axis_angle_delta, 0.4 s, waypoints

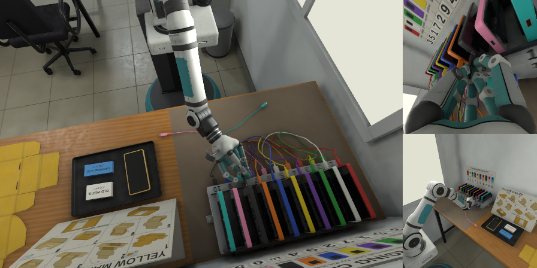R 805 165 912, 86 47 -22, -29 8 -95, 0, tips 0 -9 150, 25 -8 146, 7 0 149, 0 9 150, -6 1 150. Base. Camera 921 6 1599, -39 5 -92, 18 98 -2

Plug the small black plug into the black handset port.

position: 0.2 0.0 0.2; rotation: 0.76 0.65 -0.01 3.4; gripper: 0.0; thumb: 0.0 1.3 -0.7; index: -0.8 0.2 -0.3; middle: -1.3 -0.8 -0.7; ring: 0.5 -1.7 -0.8; little: 1.5 0.2 -0.7
base: 0.0 0.0 0.0
